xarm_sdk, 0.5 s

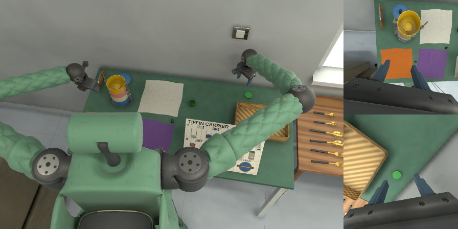R 817 -577 173, 0 0 -100, 76 64 0, 68. L 642 270 349, 23 -9 -97, -38 -93 0, 56. Base. Camera -306 -233 1672, 51 5 -86, 2 -100 -5
right.set_servo_cartesian([817.3, -576.6, 172.6, -180.0, -0.1, 130.1])
right.set_gripper_position(524)
left.set_servo_cartesian([641.6, 269.8, 349.0, -179.8, -14.2, -22.2])
left.set_gripper_position(433)
base.move(0.0, 0.0, 0.0)

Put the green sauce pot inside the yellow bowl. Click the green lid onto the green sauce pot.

right.set_servo_cartesian([819.2, -625.8, 84.7, -179.9, 0.0, 138.4])
left.set_servo_cartesian([642.2, 269.6, 348.4, -179.8, -14.1, -22.2])
